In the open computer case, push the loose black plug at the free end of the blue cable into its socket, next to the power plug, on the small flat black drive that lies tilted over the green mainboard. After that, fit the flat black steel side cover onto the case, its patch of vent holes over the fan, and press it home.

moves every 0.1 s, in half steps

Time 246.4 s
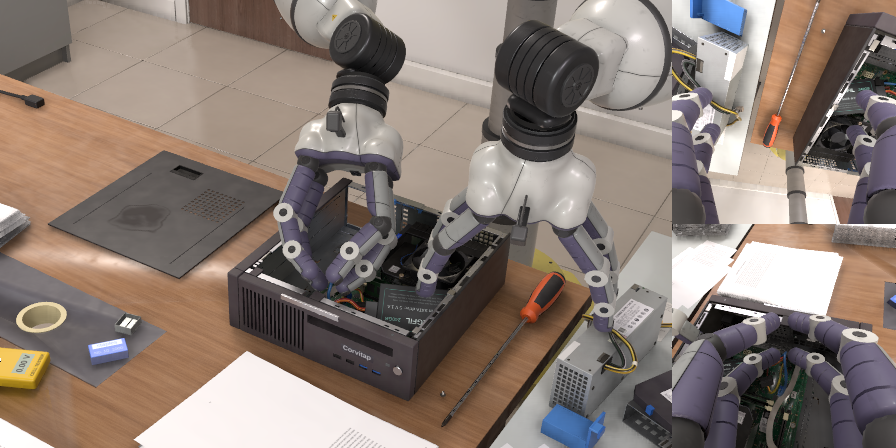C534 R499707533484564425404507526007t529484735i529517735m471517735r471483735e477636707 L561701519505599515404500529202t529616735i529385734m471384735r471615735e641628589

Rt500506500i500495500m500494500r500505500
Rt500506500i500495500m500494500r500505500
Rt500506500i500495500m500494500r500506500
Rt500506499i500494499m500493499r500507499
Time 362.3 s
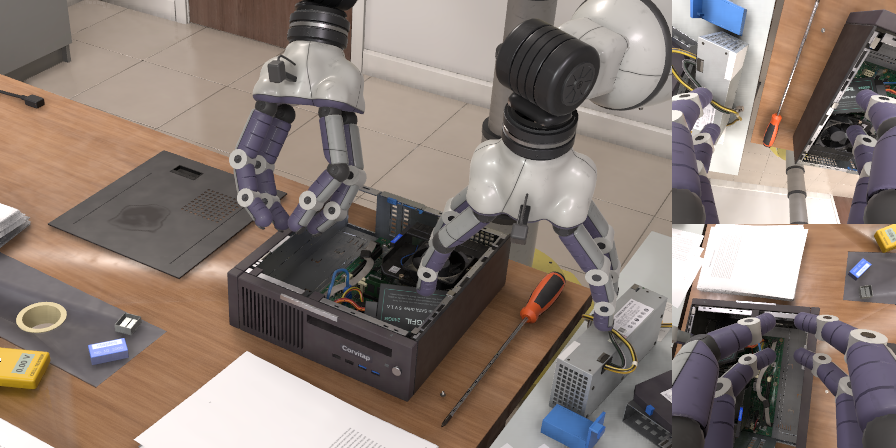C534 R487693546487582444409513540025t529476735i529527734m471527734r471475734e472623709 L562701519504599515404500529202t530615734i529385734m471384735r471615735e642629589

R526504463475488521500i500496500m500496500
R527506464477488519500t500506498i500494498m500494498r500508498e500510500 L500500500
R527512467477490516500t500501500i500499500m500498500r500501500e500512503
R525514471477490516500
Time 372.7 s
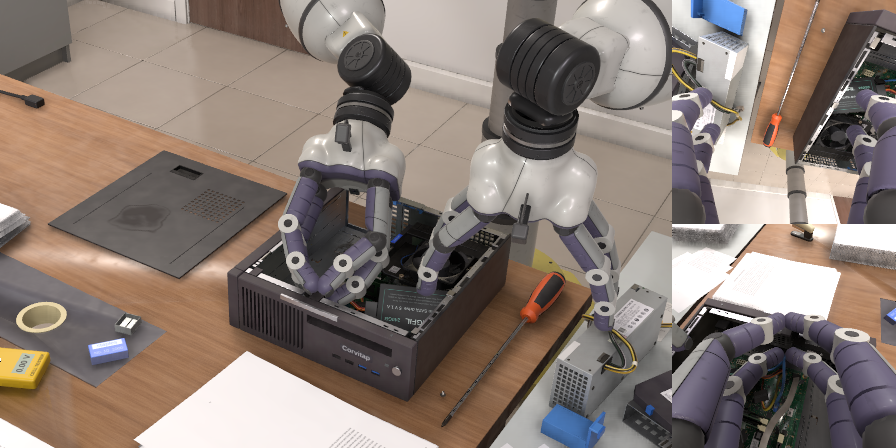C534 R498709528479557421403500525000t529492735i529512736m471514736r471488736e482637705 L562701519504599515404500529202t530615734i529385734m471384735r471615735e642629589

hold
hold
hold
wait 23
R500502503496500501500
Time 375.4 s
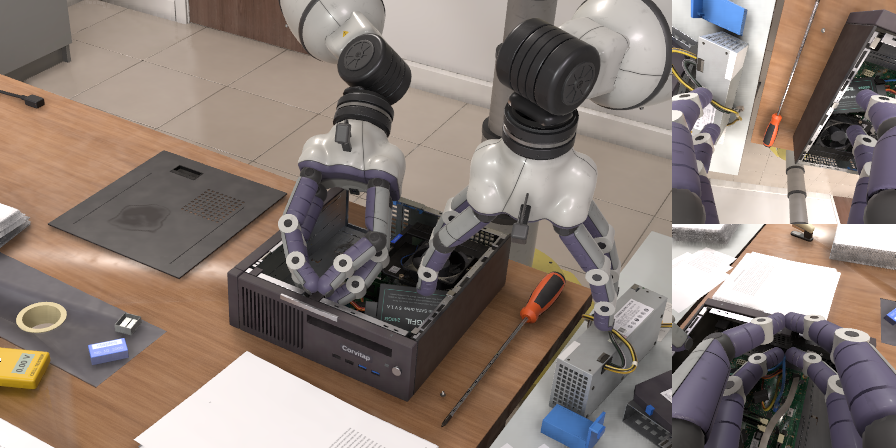C534 R498709528479557421403500525000t529492735i529512736m471514736r471488736e482637705 L562701519504599515404500529202t530615734i529385734m471384735r471615735e642629589

R499502506490500503500
R499502506487500503500e479532515
R501502504487500503500
R501502504487500503500e484542518
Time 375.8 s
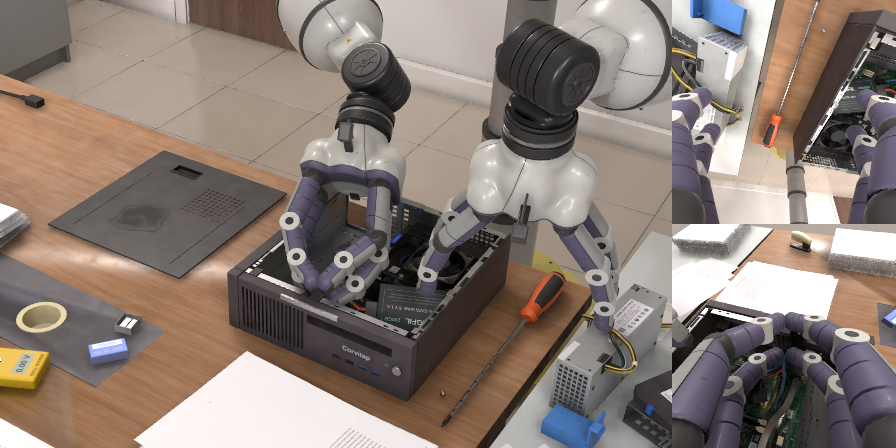C534 R498709529478550416403500525000t529492735i529512736m471514736r471488736e478642708 L562701519504599515404500529202t530615734i529385734m471384735r471615735e642629589

R501500504487500503500
hold
hold
hold
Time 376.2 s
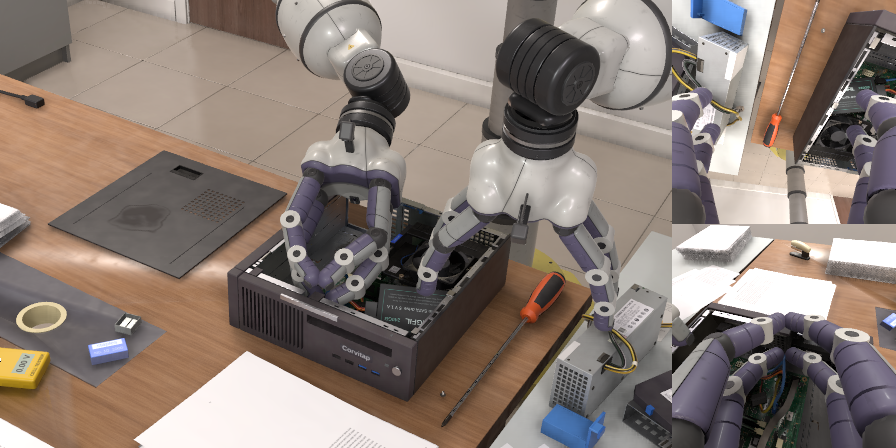C534 R498709530478546414403500525000t529492735i529512736m471514736r471488736e476647710 L562701519504599515404500529202t530615734i529385734m471384735r471615735e642629589

hold
R500500500
R500500500
hold
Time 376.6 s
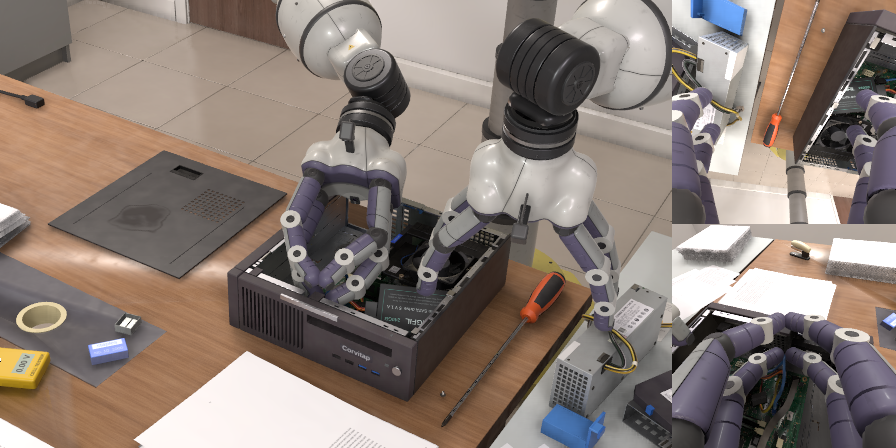C534 R498709530478546414403500525000t529492735i529512736m471514736r471488736e476647710 L562701519504599515404500529202t530615734i529385734m471384735r471615735e642629589

hold
hold
hold
hold
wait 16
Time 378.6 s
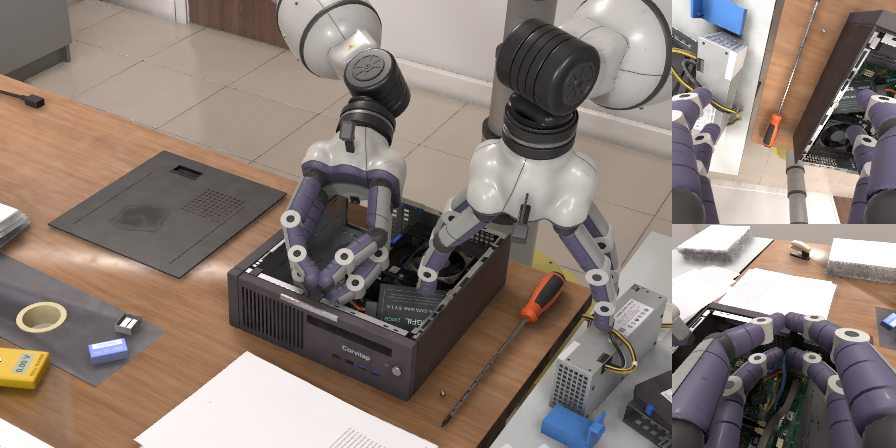C534 R498709530478546414403500525000t529492735i529512736m471514736r471488736e476647710 L562701519504599515404500529202t530615734i529385734m471384735r471615735e642629589

hold
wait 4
Re500510503
R503500500
Re503518503
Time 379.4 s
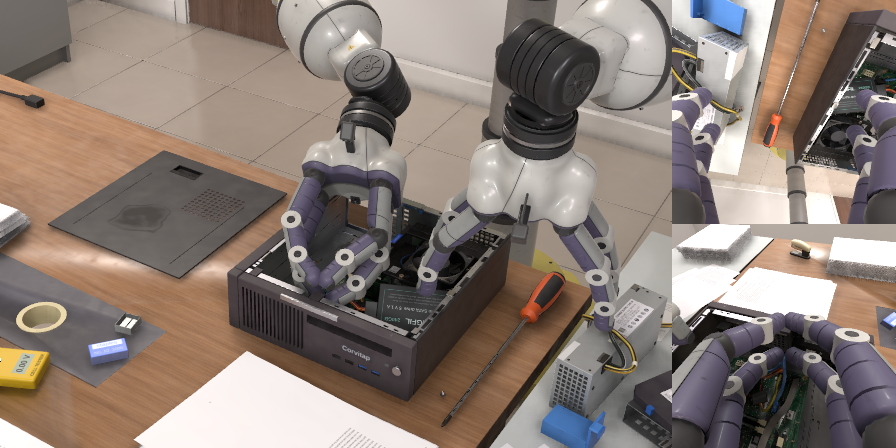C534 R499709530478546414403500525000t529492735i529512736m471514736r471488736e476648710 L562701519504599515404500529202t530615734i529385734m471384735r471615735e642629589

R504498499
R506500501e504522505
Re502518506
hold
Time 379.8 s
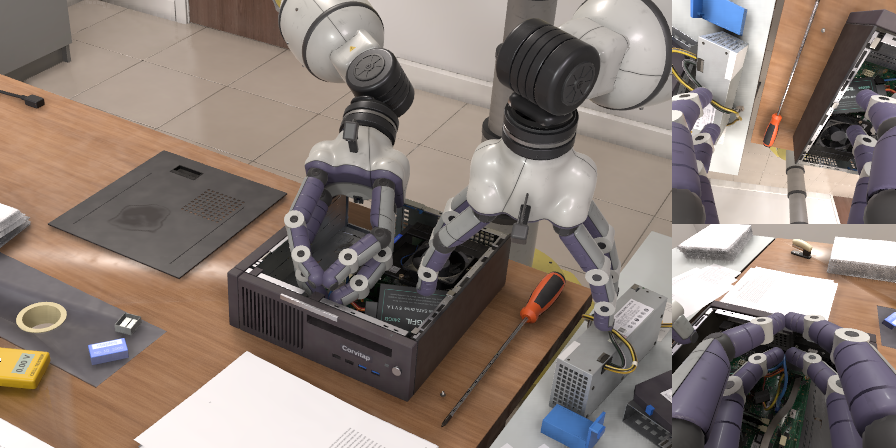C534 R500709530478546414403500525000t529492735i529512736m471514736r471488736e477652711 L562701519504599515404500529202t530615734i529385734m471384735r471615735e642629589

R499498498497500500500
hold
hold
hold
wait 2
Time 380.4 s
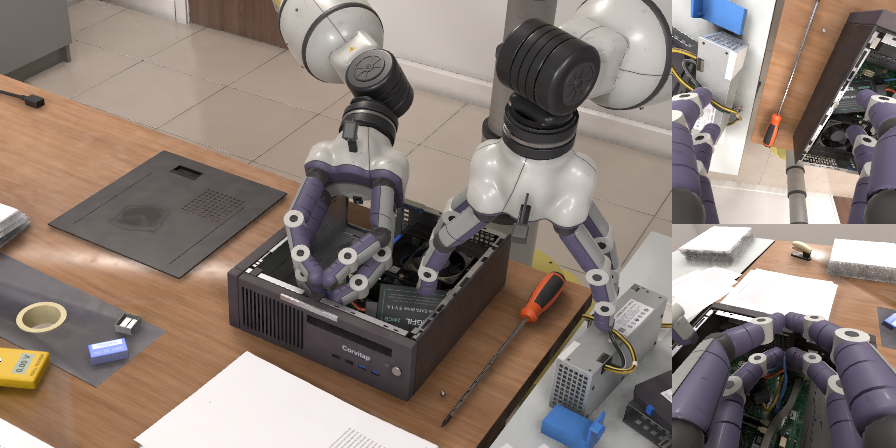C534 R499709530478545414403500525000t529492735i529512736m471514736r471488736e477652711 L562701519504599515404500529202t530615734i529385734m471384735r471615735e642629589

hold
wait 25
R503500500
R504500502e503514503
R504500502e502520506
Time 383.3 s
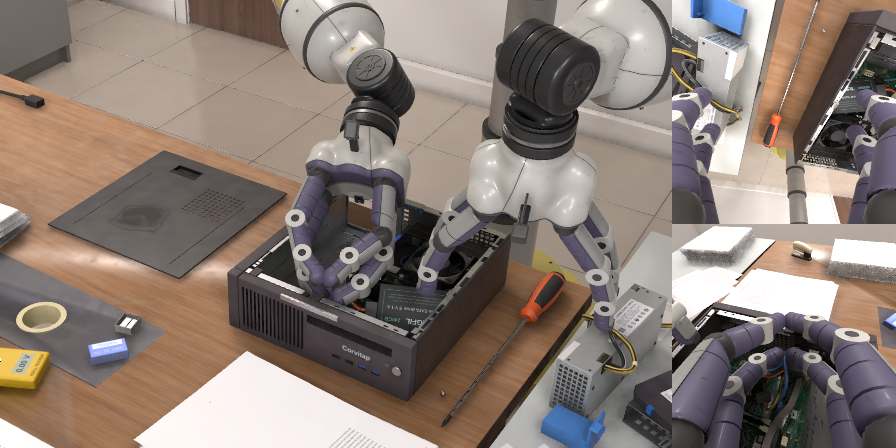C534 R500709530478546414403500525000t529492735i529512736m471514736r471488736e477653712 L562701519504599515404500529202t530615734i529385734m471384735r471615735e642628589

R504500502e504520505
R504498502e504520505
R504498502e504520505
R504500502e504520505
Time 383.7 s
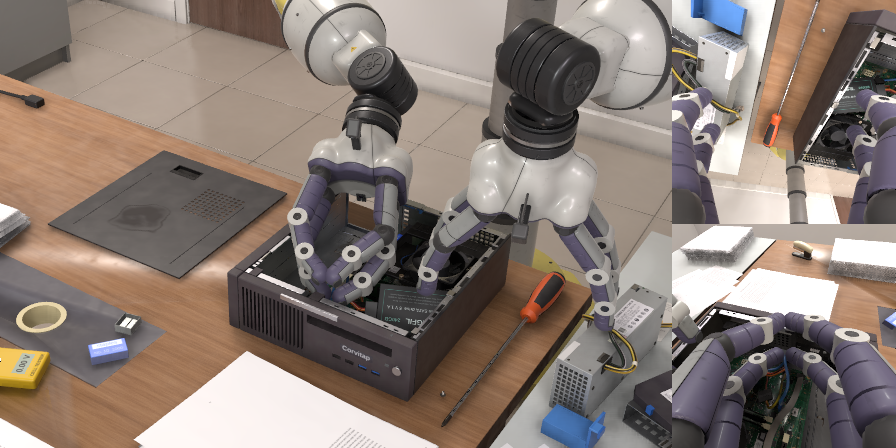C534 R501709531478546414403500525000t529492735i529512736m471514736r471488736e477657712 L562701519504599515404500529202t530615734i529385734m471384735r471615735e642629589

R504500502e505520503
hold
hold
hold
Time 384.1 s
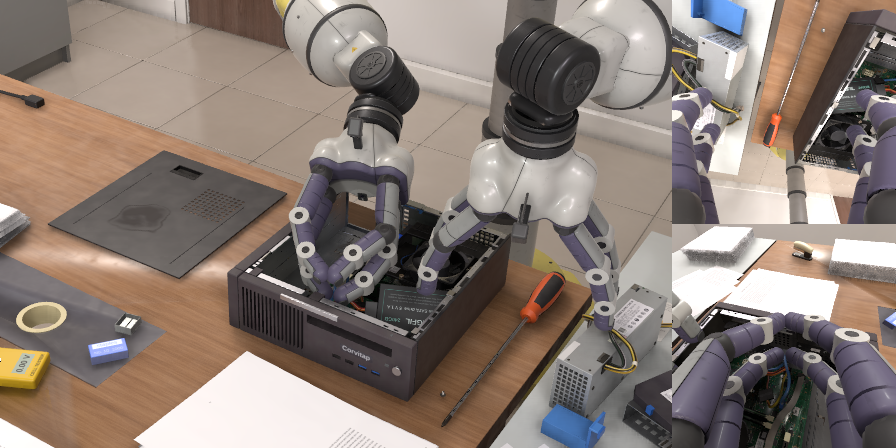C534 R501708531478546414403500525000t529492735i529512736m471514736r471488736e478659713 L562700519504599515404500529202t530615734i529385734m471384735r471615735e642629589

hold
hold
hold
hold
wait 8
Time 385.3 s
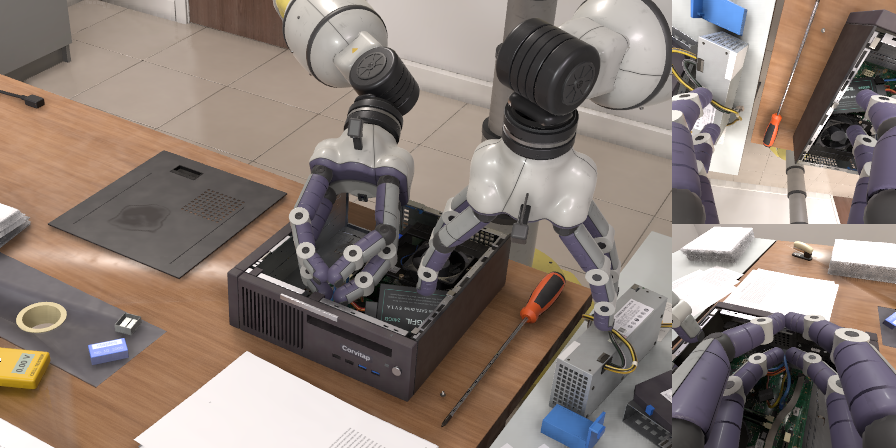C534 R501708531478545414403500525000t529492735i529512736m471514736r471488736e478660713 L562701519504599515404500529202t530615734i529385734m471384735r471615735e642629589

hold
hold
hold
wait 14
R501498502503500500500e503504500
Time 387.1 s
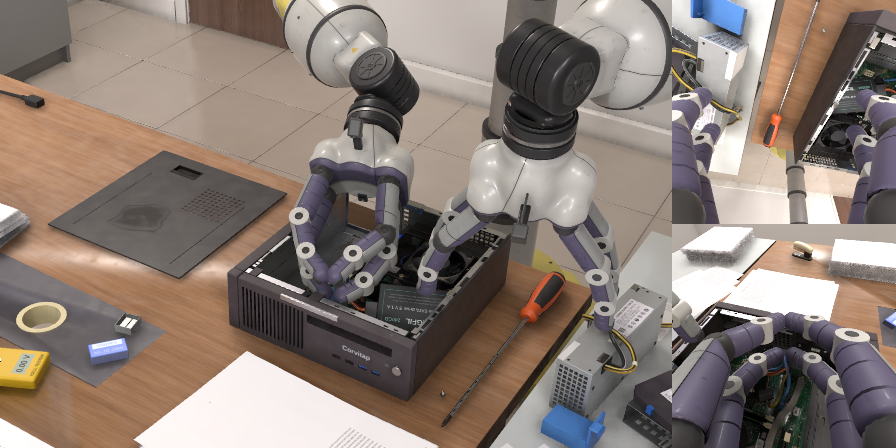C534 R501708531478546414403500525000t529492735i529512736m471514736r471488736e478660713 L562701519504599515404500529202t530615734i529385734m471384735r471615735e642629589

R501496502504500499500e506508501
R501496502504500499500e507508499
R500494500504500499500e507506499
R500494500504500499500
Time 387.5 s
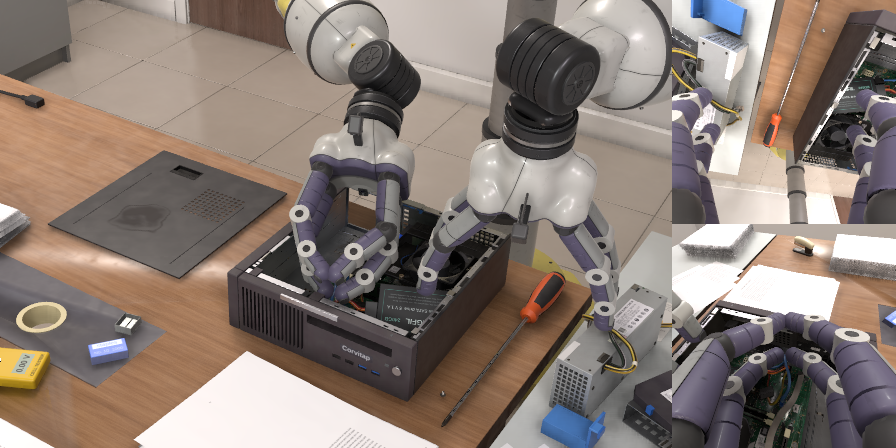C534 R502707531478549416403500525000t529492735i529512736m471514736r471488736e479661713 L562701519504599515404500529202t530615734i529385734m471384735r471615735e642628589

hold
R498498501502500499500
hold
hold
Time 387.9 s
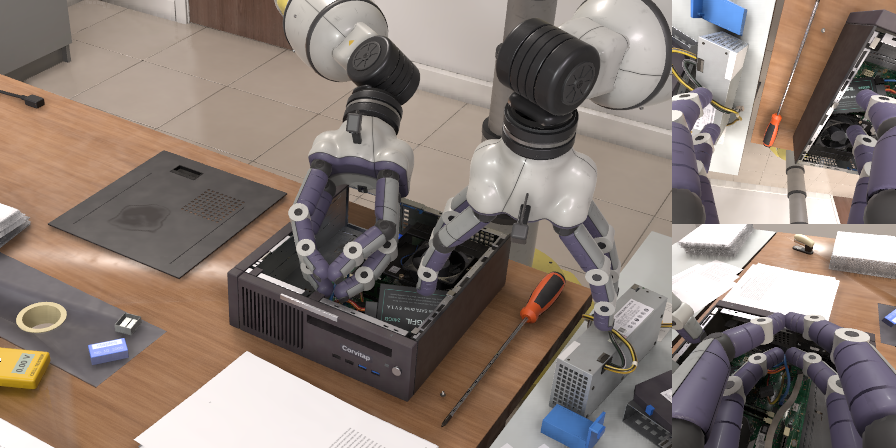C534 R501707531479550416403500525000t529492735i529512736m471514736r471488736e479660713 L562701519504599515404500529202t530615734i529385734m471384735r471615735e642629589

hold
hold
hold
hold
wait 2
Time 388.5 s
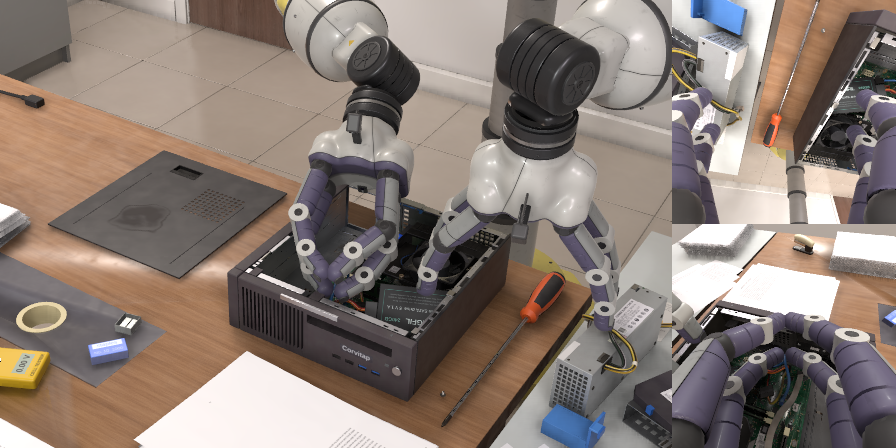C534 R501707531479550416403500525000t529492735i529512736m471514736r471488736e479660713 L562701519504599515404500529202t530615734i529385734m471384735r471615735e642629589

hold
hold
hold
hold
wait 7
